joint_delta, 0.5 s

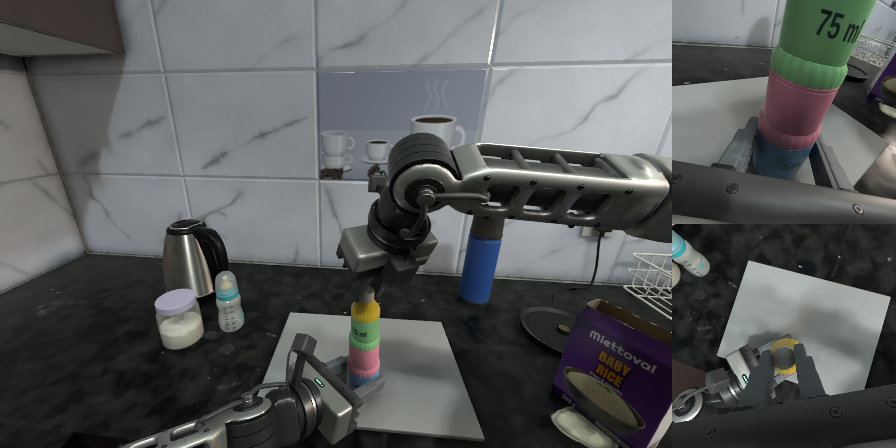R joints 117 56 -98 121 -93 82 62, 445 -204 205, 44 2 -90, 5 -100 1, 23. L joints 63 10 -93 89 3 -14 -117, 448 -208 41, 35 -90 -25, -93 -37 0, 51. Torso joints 348. Base. Camera 126 -33 441, 88 -34 -34, -36 -93 0

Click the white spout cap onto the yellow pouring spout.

R499499503495512504490529 L501501500503500498500524 B500500500
